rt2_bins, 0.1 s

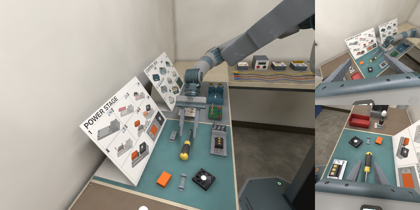R 591 -46 75, 20 59 -78, 95 -32 0, 46. L 532 227 503, 43 -61 -67, -75 -66 11, 128. Camera 679 486 556, 5 -86 -51, -99 1 -10

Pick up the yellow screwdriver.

0 128 128 127 128 128 128 164 128 128 128 128 128 128 0
